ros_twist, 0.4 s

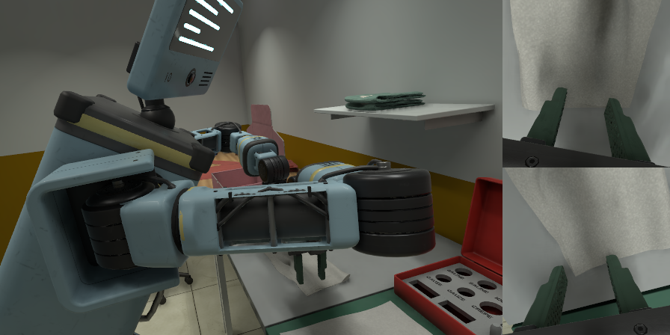R 413 -92 38, -1 1 -100, 100 -9 -1, 42. L 421 127 37, 0 0 -100, -100 7 0, 41. Base. Camera 134 -691 466, 25 94 -24, 95 -28 -10

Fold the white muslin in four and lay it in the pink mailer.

right_twist: {linear: {x: -0.036, y: 0.025, z: 0.022}, angular: {x: 0.02, y: 0.00, z: -0.41}}
right_gripper: {position: 0.042}
left_twist: {linear: {x: 0.049, y: -0.022, z: 0.022}, angular: {x: -0.02, y: 0.02, z: -0.42}}
left_gripper: {position: 0.044}
cmd_vel: {linear: {x: 0.000, y: 0.000}, angular: {z: 0.000}}
